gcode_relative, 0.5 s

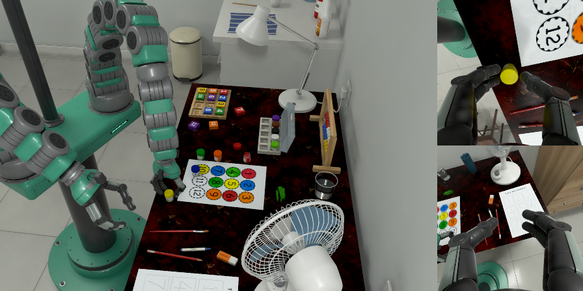R 599 -277 1020, 69 19 -70, 21 -98 -5, 40, tips 0 -29 145, 12 28 147, -12 28 147. L 505 -2 791, 0 0 -100, 99 15 0, 33, tips 0 26 145, 12 -24 146, -12 -25 146. Camera 1146 -693 1826, -40 63 -67, 84 54 0

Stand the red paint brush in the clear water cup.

T1 G91 G1 X-0.1 Y-2.2 Z-0.4 A-1.6 B-0.2 C0.6 S40.3
T2 G91 G1 X0.1 Y0.8 Z20.2 A0.0 B0.0 C0.0 S39.7
T2 M100 (thumb) 0.0 0.0 1.1
T2 M100 (index) 0.0 0.0 1.1
